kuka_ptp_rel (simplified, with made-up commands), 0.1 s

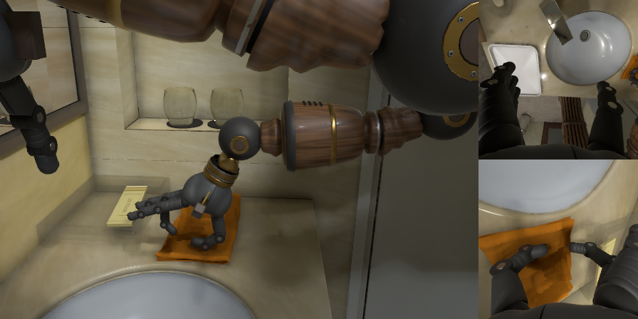R joints 17 -7 69 -7 -58 2, 658 -178 30, 48 0 -88, 88 1 48, 30, tips 0 -25 129, 23 103 129, 0 23 131, -23 102 129. L joints 54 0 62 0 -115 90, 700 237 313, 0 0 -100, 0 -100 0, 126, tips 0 76 145, 23 -74 147, 0 -74 147, -23 -74 147. Torso joints 905. Camera 484 522 445, 8 -94 -33, -100 -9 0

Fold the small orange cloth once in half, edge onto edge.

R: PTP_REL {A1 -0.18, A2 -0.07, A3 1.87, A4 0.06, A5 -1.67, A6 -0.25}
R: GRIP(30.4)
